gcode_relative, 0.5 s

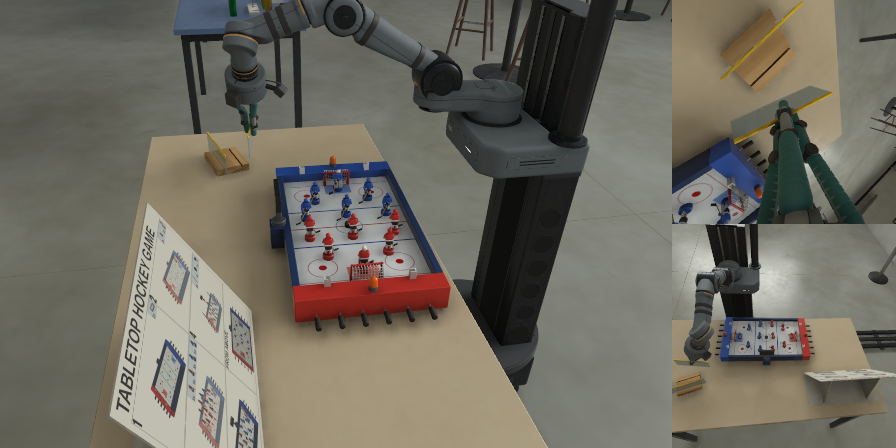R 679 -147 120, -3 -40 -91, 40 -84 36, 8. Base. Camera 703 1269 739, -15 -82 -55, -98 17 1

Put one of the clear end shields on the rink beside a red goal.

G91 G1 X-47.8 Y38.6 Z13.8 A-0.1 B0.1 C-20.6 S0.0
